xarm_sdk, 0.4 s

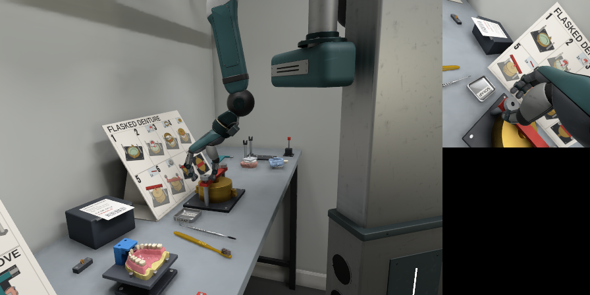R 214 374 103, 0 0 -100, 41 91 0, 38, tips 15 20 125, 24 74 126, 7 73 125. Base. Camera -580 498 364, 95 -22 -22, -23 -97 -4
arm.set_servo_cartesian([213.5, 374.1, 102.9, -179.9, 0.0, 155.5])
arm.set_gripper_position(340)
arm.move_thumb(15.2, 20.2, 124.7)
arm.move_index(24.3, 73.9, 125.9)
arm.move_middle(6.6, 73.2, 125.2)
base.move(0.0, 0.0, 0.0)

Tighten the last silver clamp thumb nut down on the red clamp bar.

arm.set_servo_cartesian([209.1, 398.5, 101.8, -179.7, 0.0, 157.3])
arm.set_gripper_position(276)
arm.move_thumb(15.0, 21.2, 124.0)
arm.move_index(23.3, 72.9, 125.9)
arm.move_middle(6.6, 73.1, 125.2)
base.move(-0.1, 0.0, 0.0)
